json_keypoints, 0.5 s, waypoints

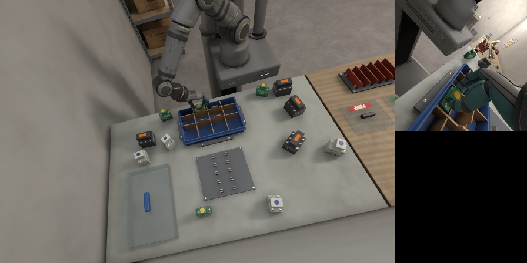R 267 -222 77, 1 1 -100, -2 100 1, 28, tips 13 18 104, 17 59 106, 4 59 106. Base. Camera 781 -211 773, -48 -5 -87, 19 97 -17
{"arm": {"points": [265.9, -223.6, 197.5, 267.0, -246.4, 77.2, 266.2, -198.3, 77.7], "thumb": [12.9, 17.9, 104.5], "index": [17.3, 58.6, 105.6], "middle": [3.7, 58.6, 105.6]}, "base": [0.0, 0.0, 0.000]}

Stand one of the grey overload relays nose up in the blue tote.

{"arm": {"points": [298.9, -271.9, 228.1, 291.9, -300.6, 107.9, 308.0, -241.5, 108.4], "thumb": [12.9, 11.9, 104.5], "index": [17.3, 66.2, 105.5], "middle": [3.7, 66.3, 105.6]}}
